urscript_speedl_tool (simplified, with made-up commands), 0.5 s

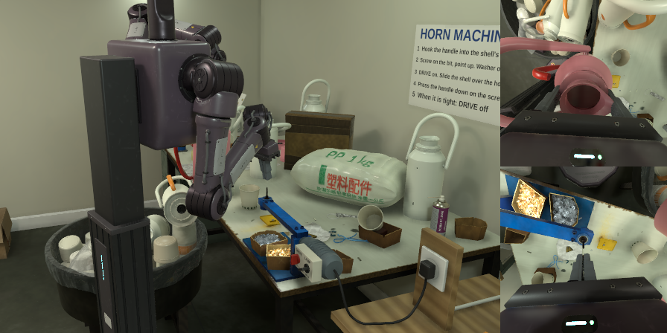R 56 478 1440, 18 97 16, -65 0 76, 2. L -132 333 1624, -5 100 -2, 93 5 37, 83. Base. Camera 712, 0 30 95, 100 0 0

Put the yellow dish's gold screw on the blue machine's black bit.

right: speedl(in_tool([0.004, 0.001, 0.027, 0.00, 0.00, -0.02]), a=5)
right: rq_move(254)
left: speedl(in_tool([0.000, 0.000, 0.000, 0.00, 0.00, 0.00]), a=5)
left: rq_move(85)
set_base([0.000, 0.000, 0.000])
